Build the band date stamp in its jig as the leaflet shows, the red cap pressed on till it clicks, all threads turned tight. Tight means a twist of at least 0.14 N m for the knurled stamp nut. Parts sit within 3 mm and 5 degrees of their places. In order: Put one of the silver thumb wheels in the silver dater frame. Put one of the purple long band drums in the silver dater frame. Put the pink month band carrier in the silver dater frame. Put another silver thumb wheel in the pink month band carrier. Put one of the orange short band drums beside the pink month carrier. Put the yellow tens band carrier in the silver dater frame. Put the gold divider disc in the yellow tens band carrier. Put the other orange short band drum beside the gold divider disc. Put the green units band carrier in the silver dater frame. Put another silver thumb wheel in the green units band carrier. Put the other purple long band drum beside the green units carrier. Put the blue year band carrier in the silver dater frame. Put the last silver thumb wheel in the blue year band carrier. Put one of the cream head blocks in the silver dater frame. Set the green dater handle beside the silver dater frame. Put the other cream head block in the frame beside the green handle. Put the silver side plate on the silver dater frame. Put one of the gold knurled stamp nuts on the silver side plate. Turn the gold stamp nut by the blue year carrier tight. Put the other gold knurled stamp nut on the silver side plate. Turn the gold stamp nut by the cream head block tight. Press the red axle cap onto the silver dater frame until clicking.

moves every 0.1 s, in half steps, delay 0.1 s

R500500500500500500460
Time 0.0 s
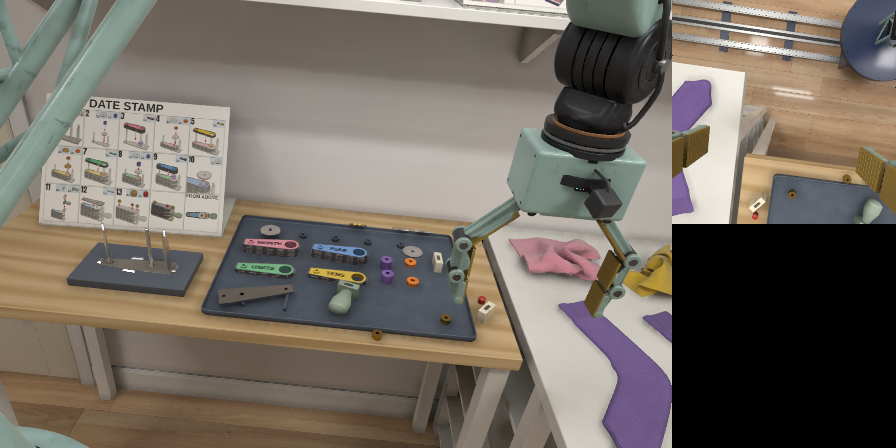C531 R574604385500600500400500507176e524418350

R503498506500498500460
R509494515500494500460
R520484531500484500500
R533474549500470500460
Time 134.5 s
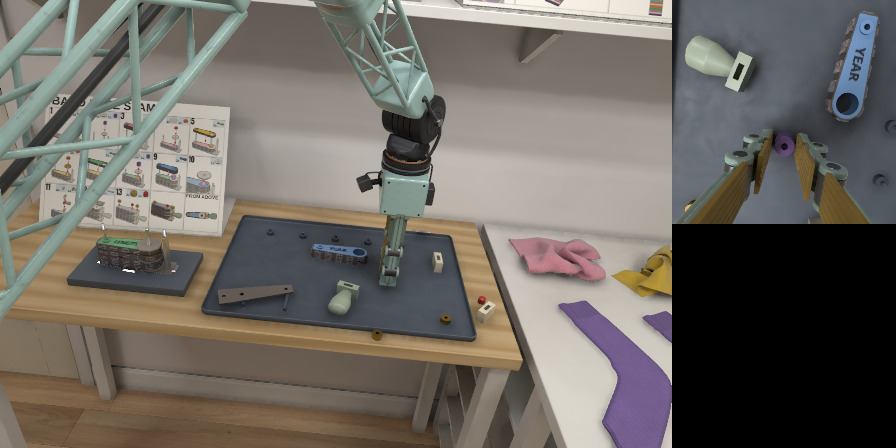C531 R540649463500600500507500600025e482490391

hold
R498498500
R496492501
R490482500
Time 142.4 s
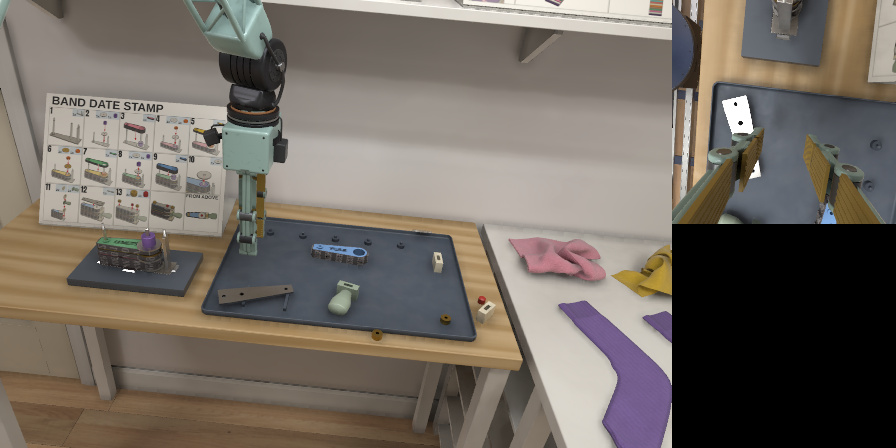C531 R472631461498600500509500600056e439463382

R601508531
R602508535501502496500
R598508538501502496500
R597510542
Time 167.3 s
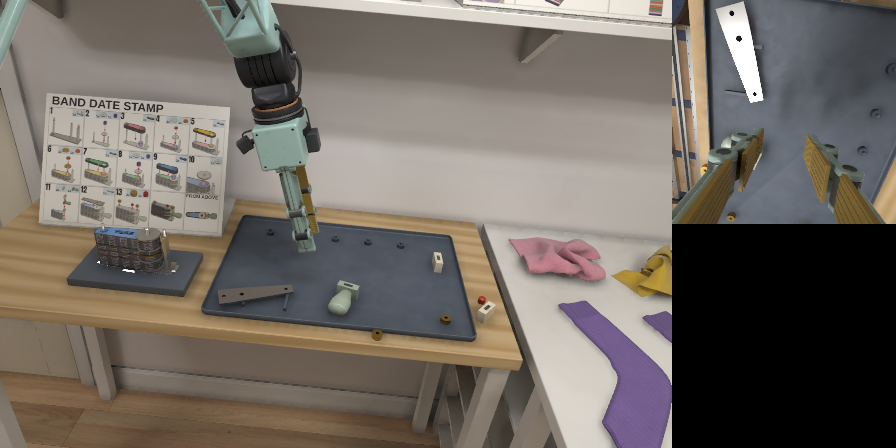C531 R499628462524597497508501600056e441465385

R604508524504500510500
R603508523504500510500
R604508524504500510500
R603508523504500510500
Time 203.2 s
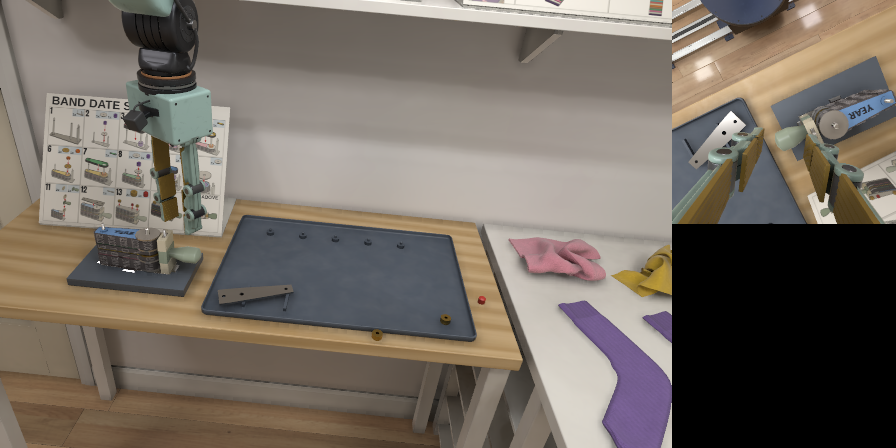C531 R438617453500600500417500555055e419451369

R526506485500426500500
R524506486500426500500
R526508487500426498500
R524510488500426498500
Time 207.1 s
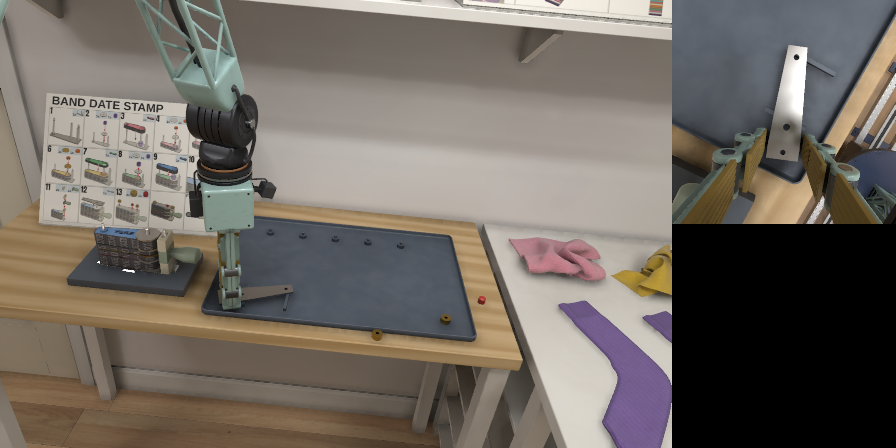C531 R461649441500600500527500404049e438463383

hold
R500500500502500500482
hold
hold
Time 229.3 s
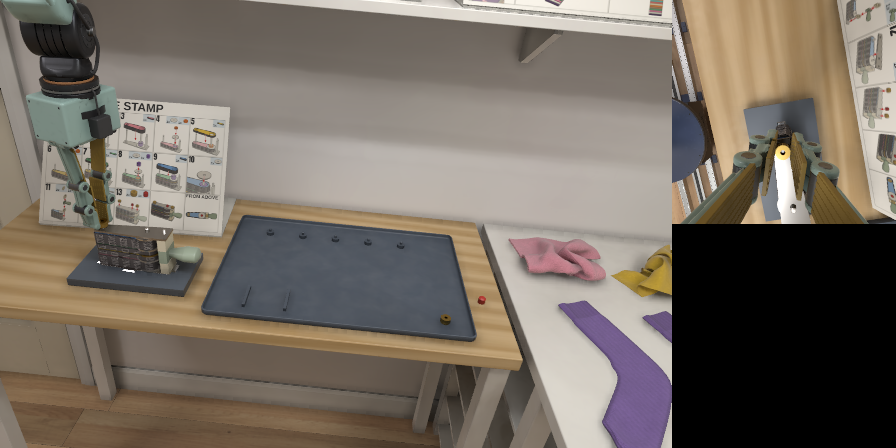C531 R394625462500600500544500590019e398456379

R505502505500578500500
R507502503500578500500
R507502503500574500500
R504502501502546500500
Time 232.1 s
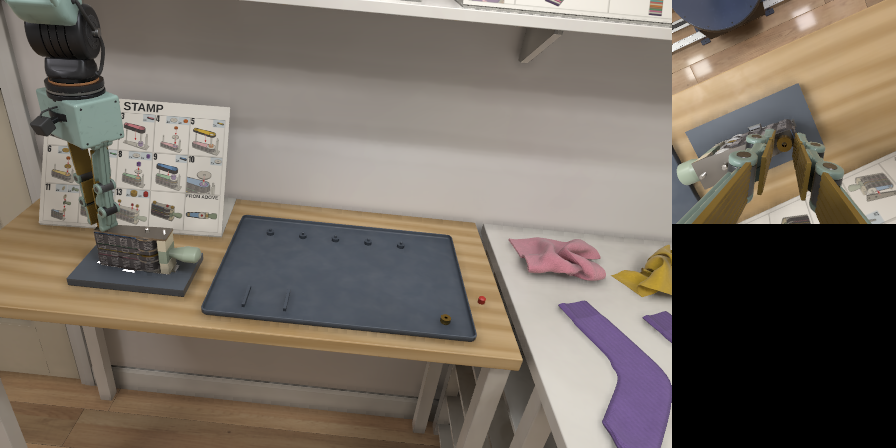C531 R396624461500600500411500545026e399456378

R500500500500420500500
R500500500500422500500
R500500500500422500500
R500500500500422500500
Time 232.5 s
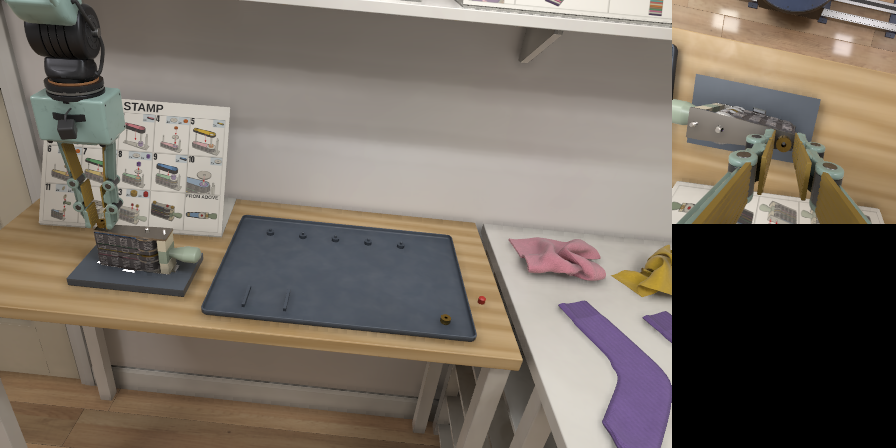C531 R396624461500600500400500493026e400456378

R500500500500422498500
R500500500500420498500
R500500500500420500500
R500500500500422500500
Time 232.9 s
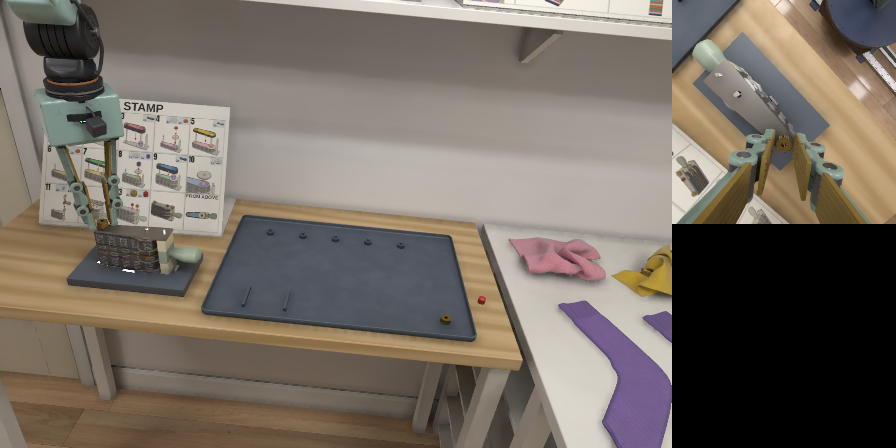C531 R396624461500600500427500432026e399456378

R500500500500422500500
R500500500500422500500
R502500500500422500500
R500500500500422500500
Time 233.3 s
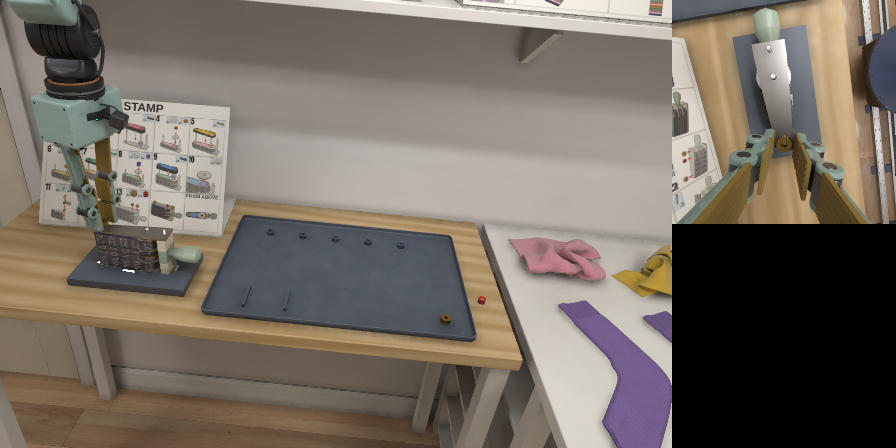C531 R396624461500600500478500402026e400456378

R500500500500420500500
R500500500500420500500
R500500500500422500500
R500500500500422500500
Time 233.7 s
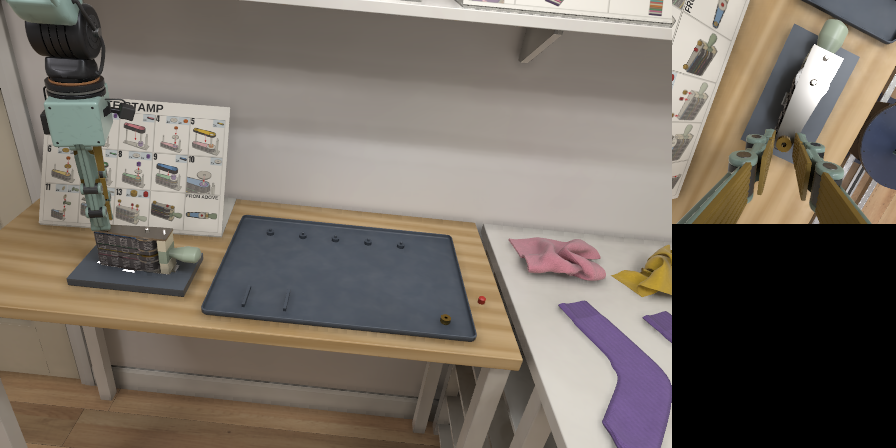C531 R396624461500600500538500407026e400456378

R500500500500422500500
R500500500500422500500
R500500500500420500500
R500500500502420500500
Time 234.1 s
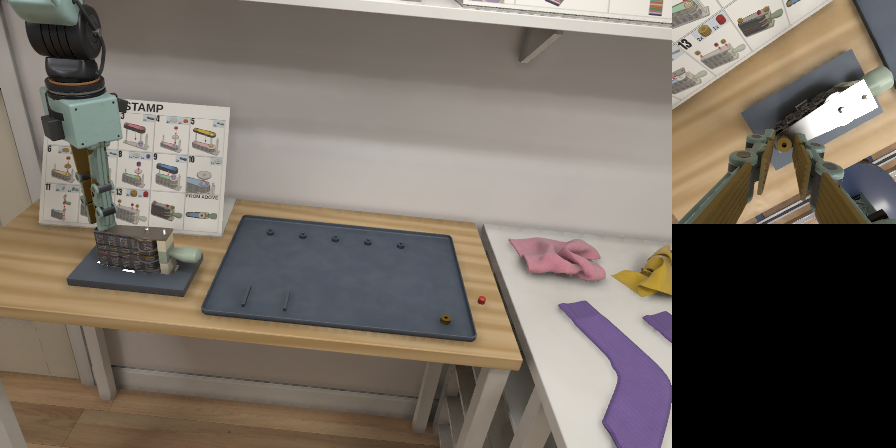C531 R396624461500600500579500439026e400456378

R500500500502426500500
R500500500500456500500
R500500500500486500500
hold
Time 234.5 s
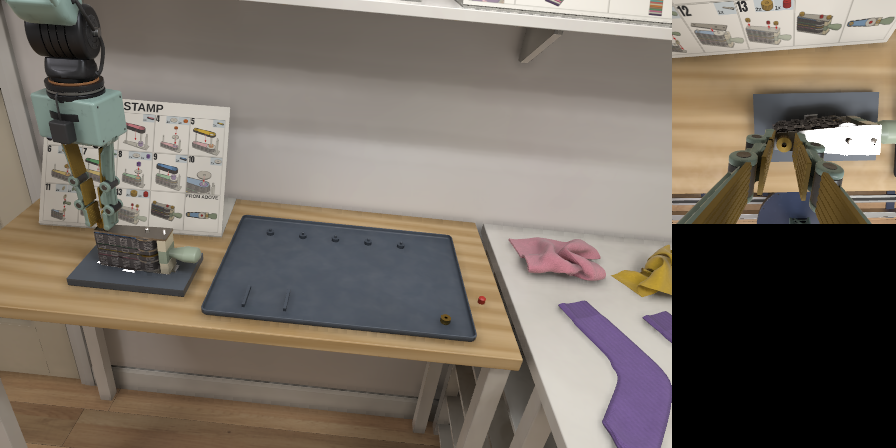C531 R396624461500600500598500478026e400456378

hold
R500500500500502500488
hold
hold
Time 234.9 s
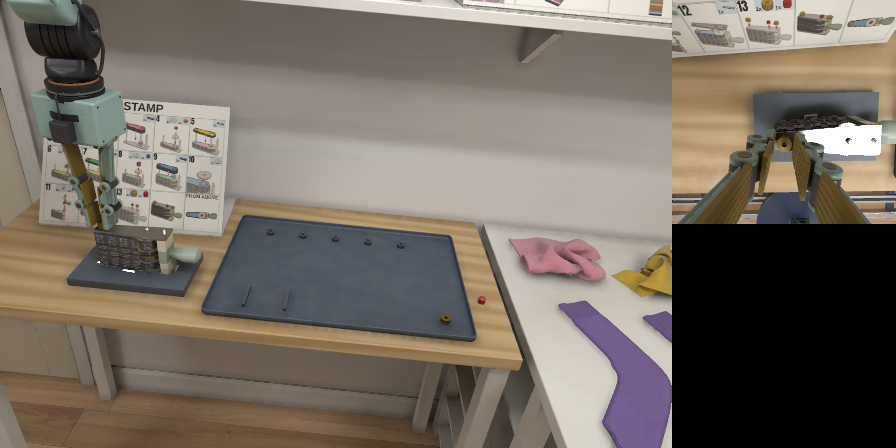C531 R396624461500600500597500477020e400455378

R500500500500506500500
R500500500500534500500
R500500500500564500500
R500500500500576500500
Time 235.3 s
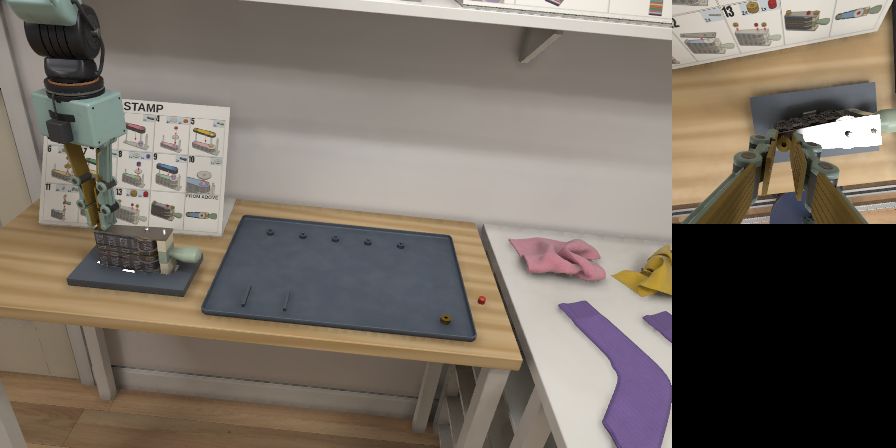C531 R396624461500600500589500454019e399455378

R500500500500578500500
R500500500500578500500
R500500500500578500500
R500500500500580500500
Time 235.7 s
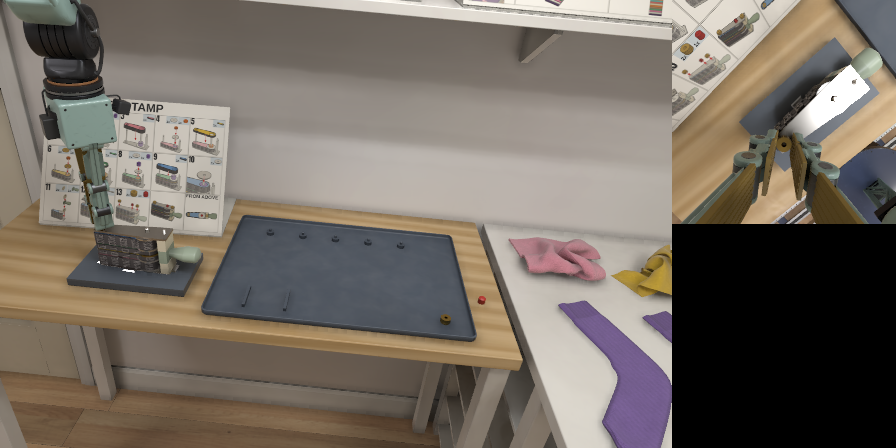C531 R396624461500600500547500412019e399455378

R500500500500580500500
R500500500500578502500
R500500500500578502500
R500500500500580500500
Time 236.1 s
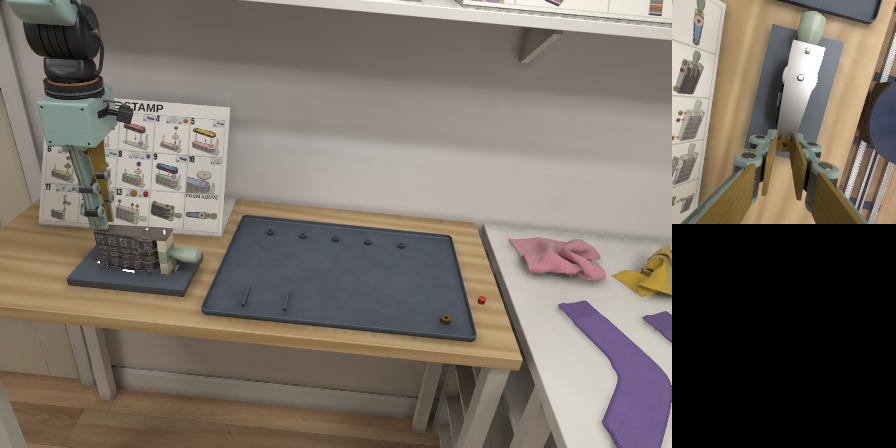C531 R396624461500600500496500400019e399456378

R500500500500580500500
R500500500500578500500
R500500500500578502500
R500500500500580500500
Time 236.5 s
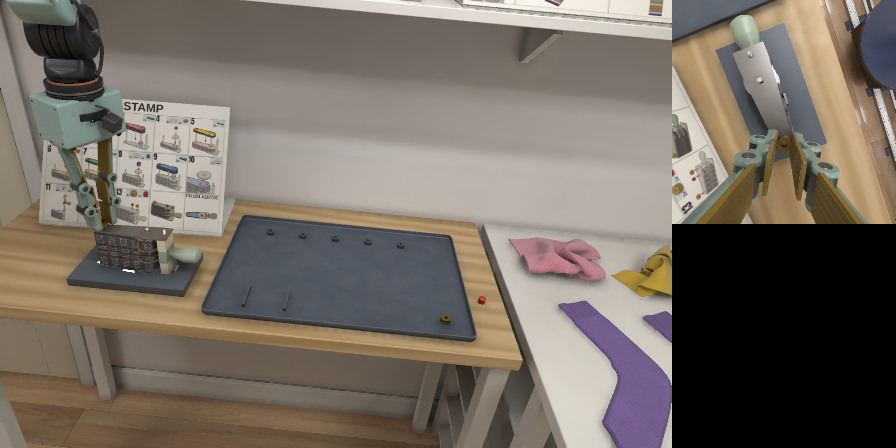C531 R396625461500600500434500425019e399456378

R500500500500580500500
R500502500500580500500
R500502500500578502500
R500502500500578502500
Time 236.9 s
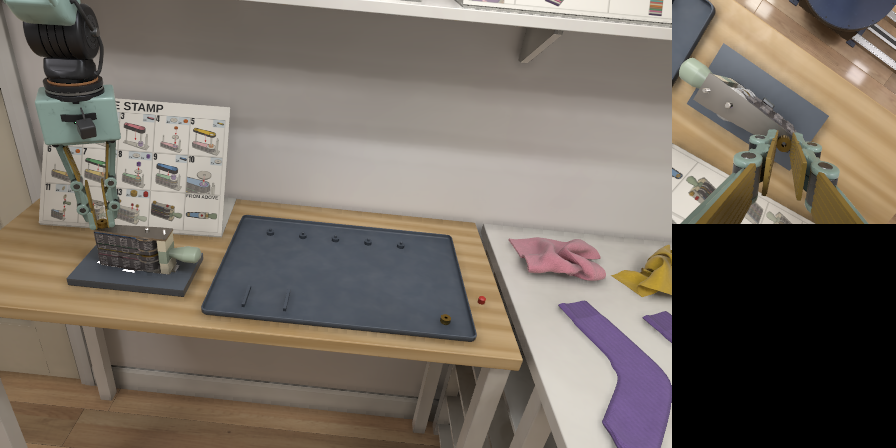C531 R396625461500600500403500476019e399456378

R500502500500580500500
R500502500500580500500
R500502500500578500500
R500502500500578502500
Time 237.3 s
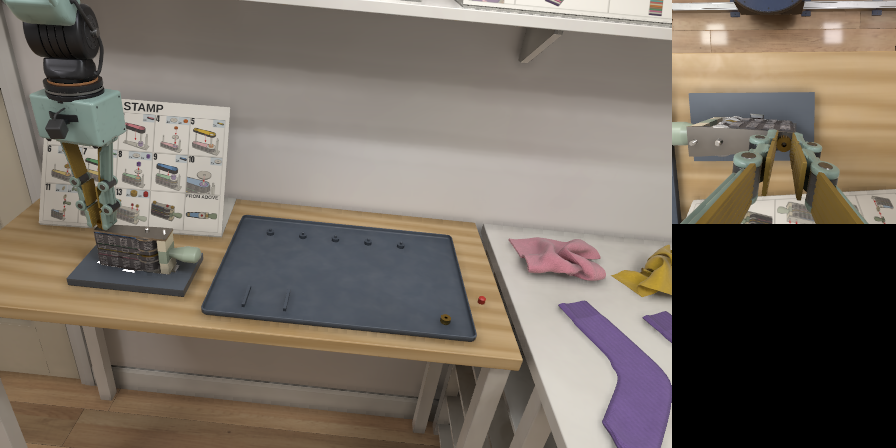C531 R396625461501600500407500536019e399456378

R500502500500580502500
R500502500500580502500
R500502500500578500500
R500502500500578500500
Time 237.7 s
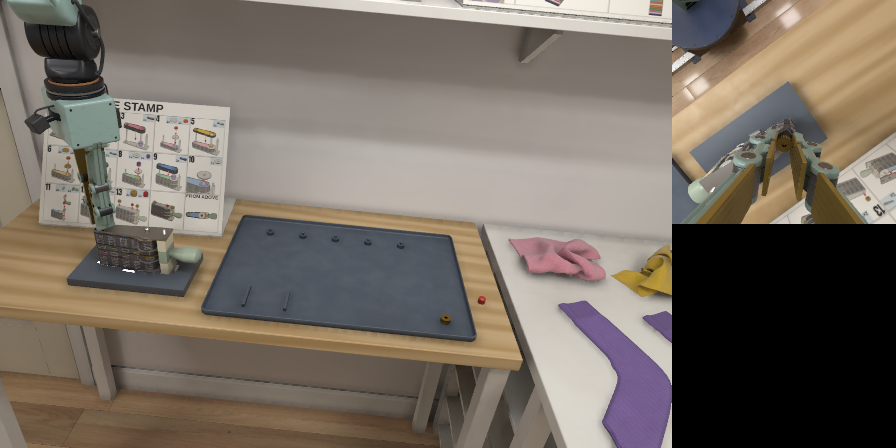C531 R396625461500600500444500583019e399456378

R500502500500580500500
R500502500500578502500
R500502500500578502500
R500502500500580500500
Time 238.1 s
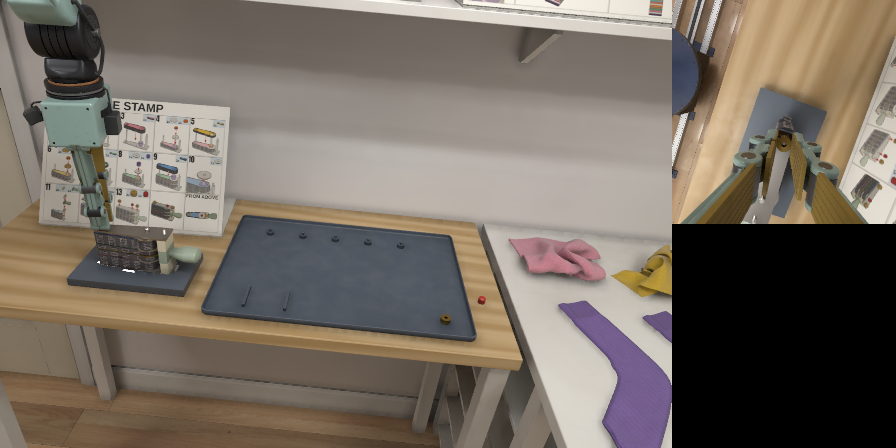C531 R396625461500600500501500600019e400456378

R500502500500580500500
R500502500500578500500
R500502500500578502500
R500502500500580500500
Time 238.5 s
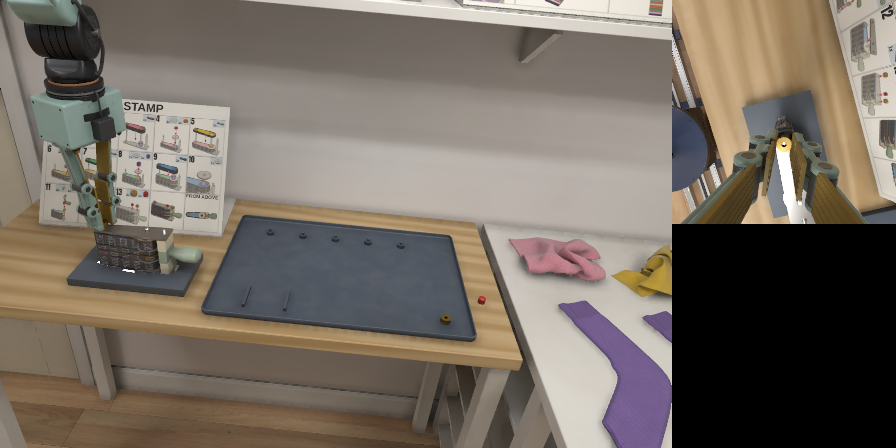C531 R396625461500600500558500582019e400456378

R500502500500580500500
R500502500500578500500
R500502500500572500500
R500502500500546500500
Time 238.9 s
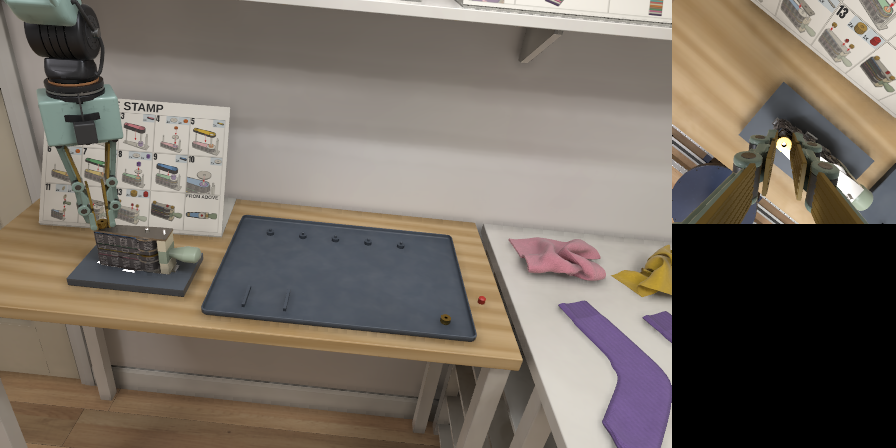C531 R396625461500600500591500542019e399456378

hold
hold
hold
R500502500500498500510
R500502500500498500507
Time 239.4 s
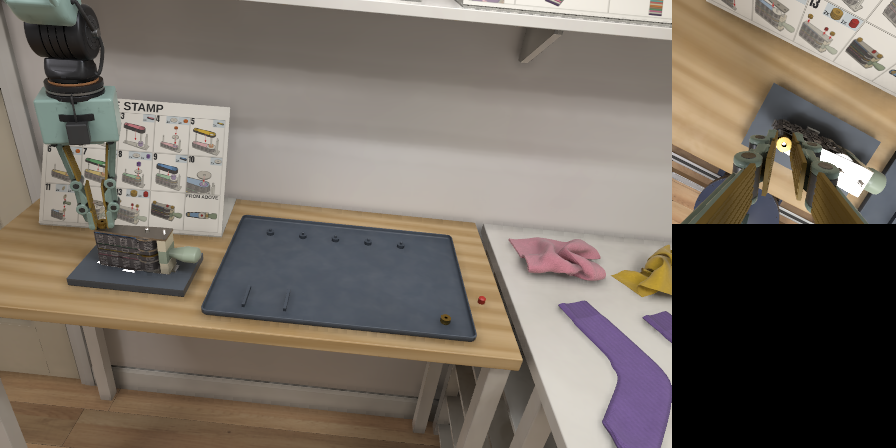C531 R396625461500600500596500529019e399456378

hold
R500500500500492500500
R500500500500466500500
R500500500500438500500
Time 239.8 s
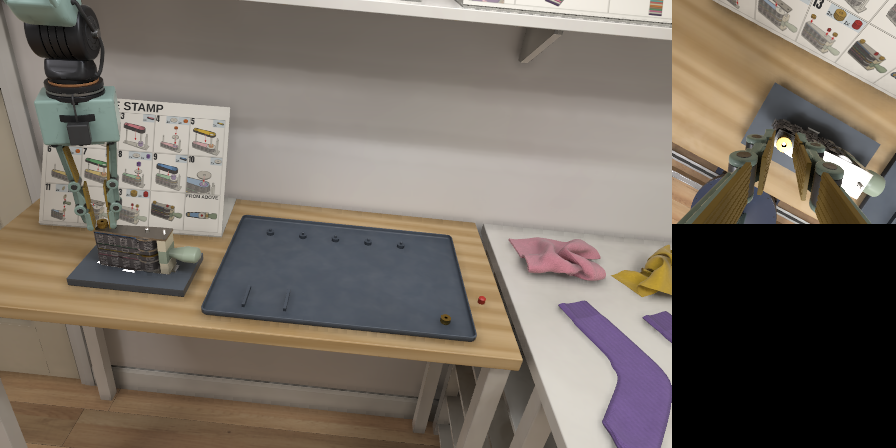C531 R396625461500600500594500534026e399456379

R500500500500422500500
R500498500500420500500
R500498500500420500500
R500500500500420500500
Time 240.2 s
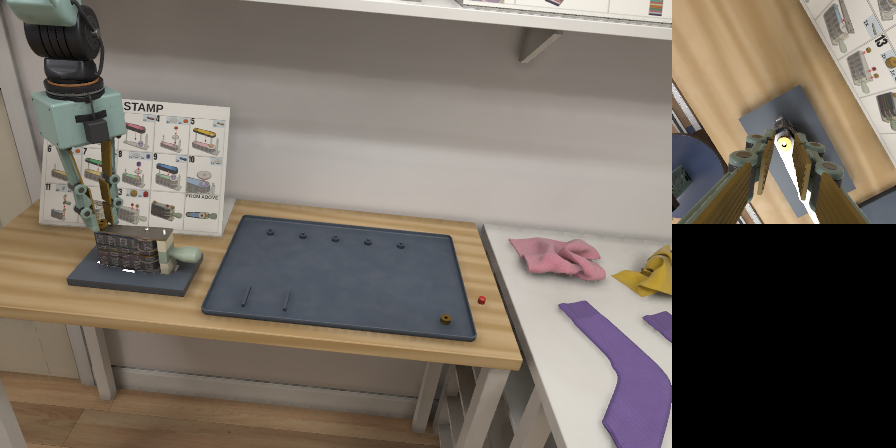C531 R396625461500600500560500580026e399456378

R500500500500420500500
R500500502500422500500
R500500500500422500500
R500500500500420500500
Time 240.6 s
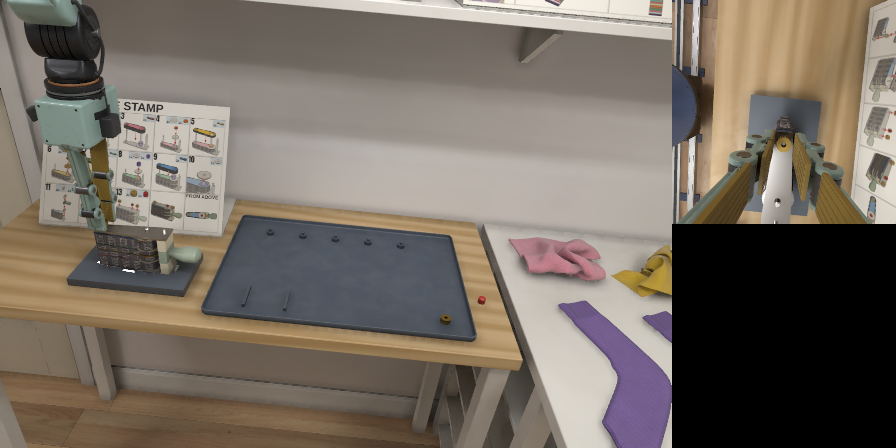C531 R396625461500600500496500600026e399456378

R500500500500420500500
R500498500500420500500
R500500500500422500500
R500500500500422498500
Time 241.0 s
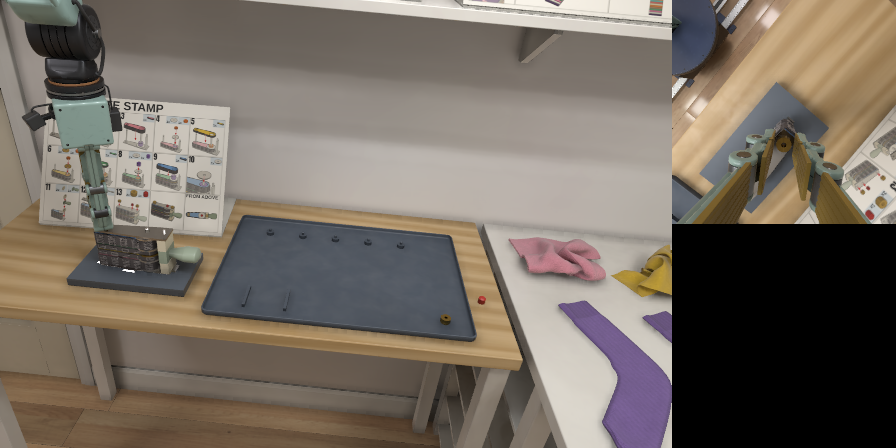C531 R396625461500600500440500580026e400456378

R500500500500422498500
R500500500500420500500
R502500500500420500500
R500500500500420500500
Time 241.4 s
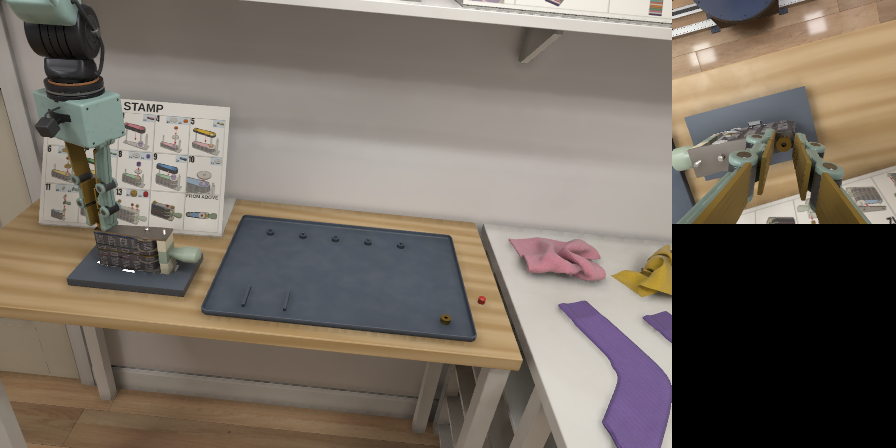C531 R396625461500600500405500531026e400456378

R500500500500422500500
R500500500500422500500
R500500500500420500500
R500500500500420500500
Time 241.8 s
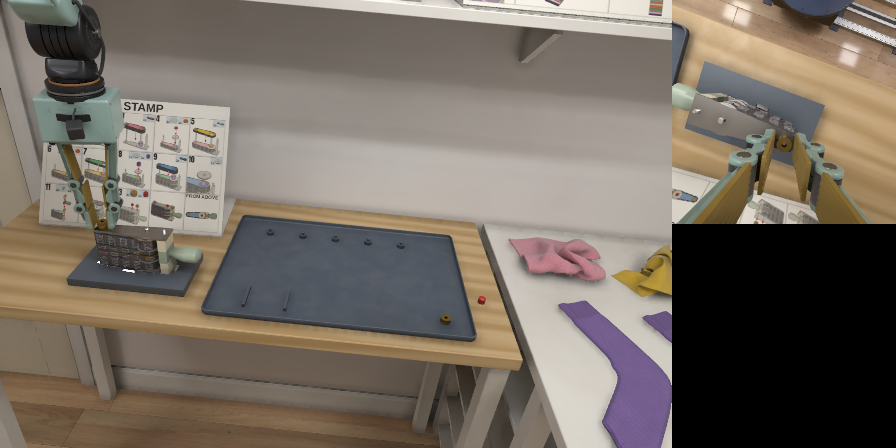C531 R396625461500600500402500479026e400456378

R500500500500420500500
R500500500500420498500
R500500500500422498500
R500500500500422500500
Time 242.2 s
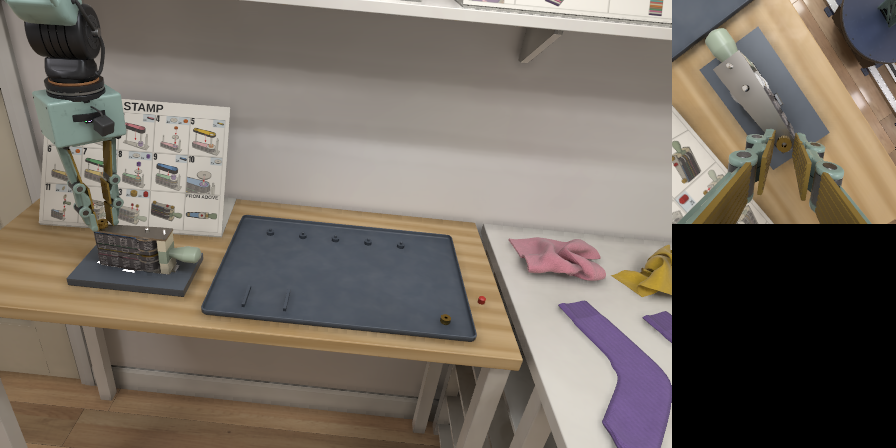C531 R396625461500600500438500422026e399456378

R500500500500420500500
R500500500500420500500
R500500500500420500500
R500500500500422500500
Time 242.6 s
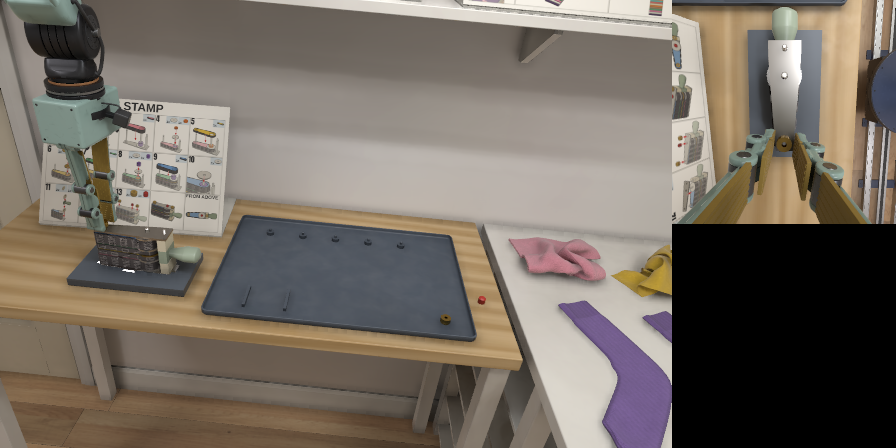C531 R396625461500600500494500400026e399456378

R500500500500422500500
R500500500500420500500
R500500500500420500500
R500500500500422500500
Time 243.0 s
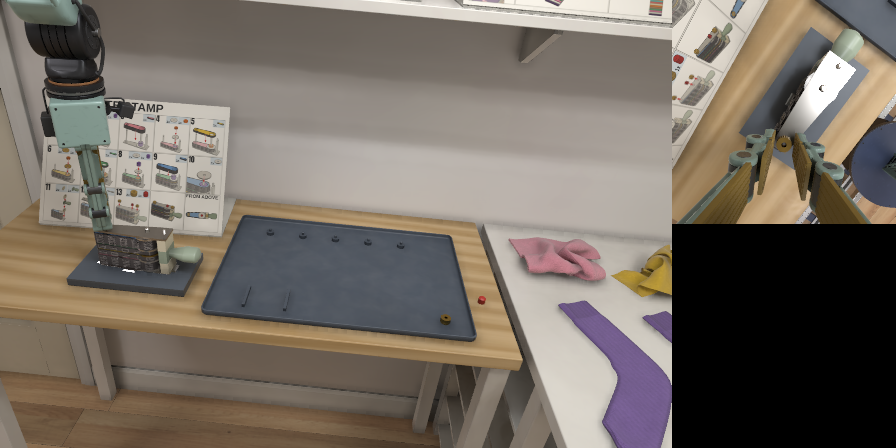C531 R396624461500600500546500411026e399456378

R500500500500422500500
R500500500500420500500
R500500500500420500500
R500500500500426500500
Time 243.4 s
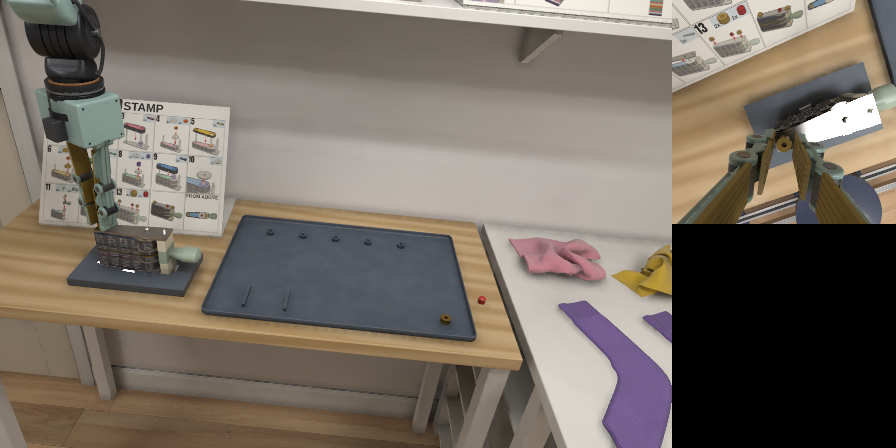C531 R396625461500600500592500460026e399456378

R500500500500456500500
R500500500500486500500
hold
hold
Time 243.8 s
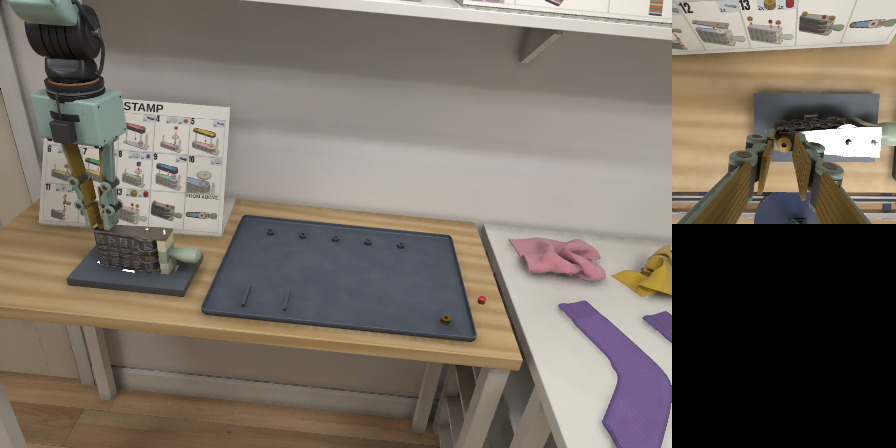C531 R396624461500600500598500479026e399456378

R500500500500502500488
hold
hold
R500500500500506500500
R500500500500534500500
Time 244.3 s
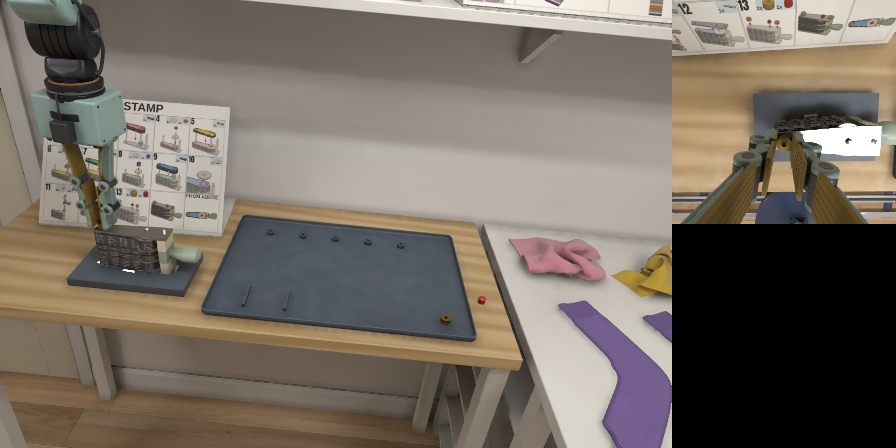C531 R396624461500600500598500478019e399456378

R500502500500562500500
R500502500500576500500
R500502500500580500500
R500502500500580500500
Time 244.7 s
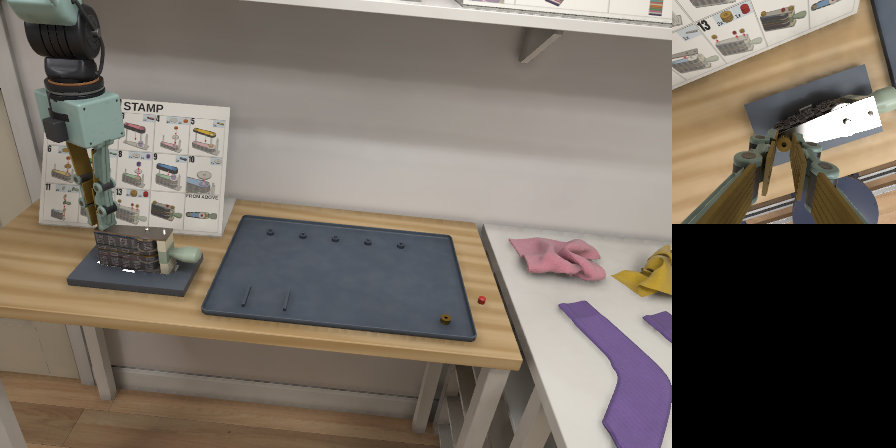C531 R396625461500600500577500436019e399456378

R500502500500580500500
R500502500500578500500
R500502500500578500500
R500502500500580500500
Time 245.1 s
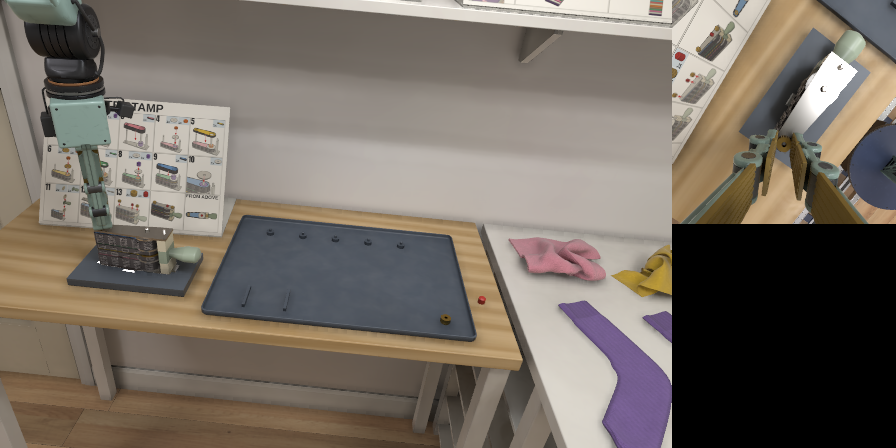C531 R396625461500600500527500404019e399456378

R500502500500580500500
R500502500500578500500
R500502500500578500500
R500502500500580500500
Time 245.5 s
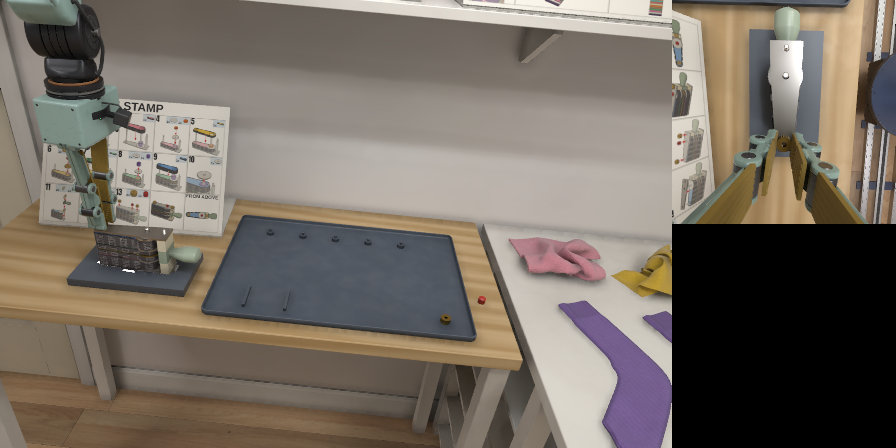C531 R396625461500600500467500406019e399456379

R500502500500580500500
R500502500500578500500
R500502500500580500500
R500502500500580500500
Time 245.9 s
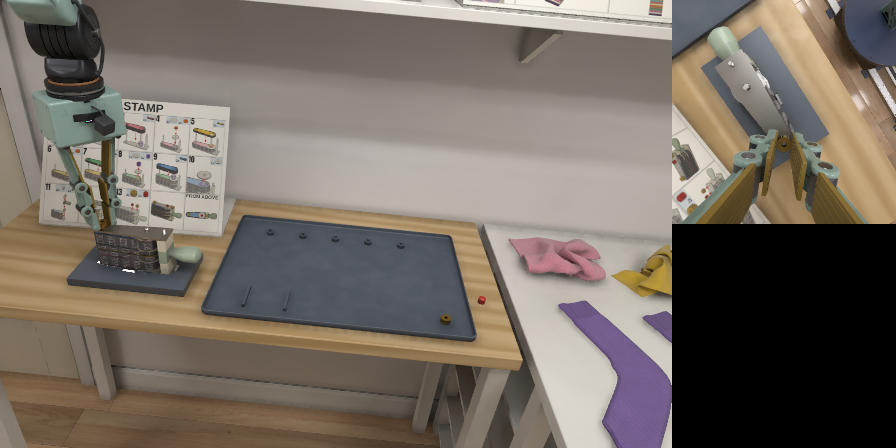C531 R396625461500600500419500441019e399456379

R500502500502580500500
R500502500502578500500
R500502500500578500500
R500502500500580502500
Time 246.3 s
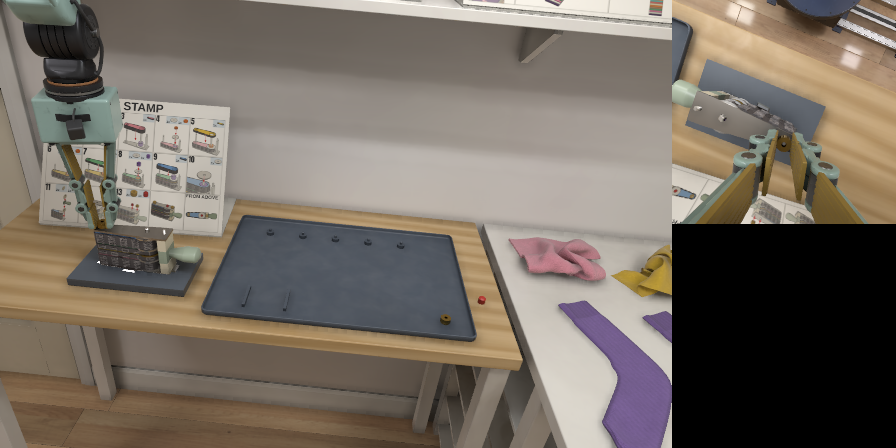C531 R396625461500600500400500498019e399456378

R500502500500580502500
R500502500500578500500
R500502500500580500500
R500502500500580500500
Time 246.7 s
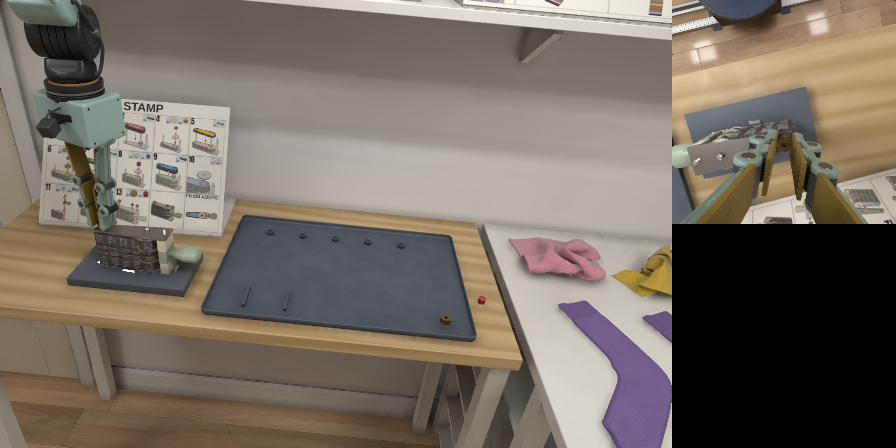C531 R396625461500600500417500556019e399456378

R500502500500578502500
R500502500500578502500
R500502500500580500500
R500502500500580500500
